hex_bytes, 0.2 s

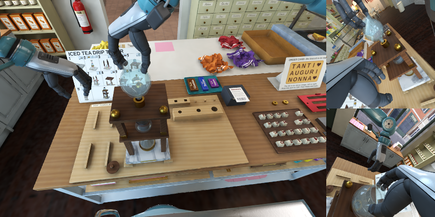R -74 208 304, -1 100 1, -91 -1 41, 44, tips 14 18 124, 24 77 125, 6 77 125. L -271 320 323, 0 100 0, -94 0 -35, 36, tips 16 -21 124, 24 -72 125, 6 -72 125. Base. Camera 1443, 0 78 63, 100 0 0

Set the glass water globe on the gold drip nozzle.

7FF7FE82C800800800B06800800800800800800800800800800800800800800800A13800800800800800800800800800800800800
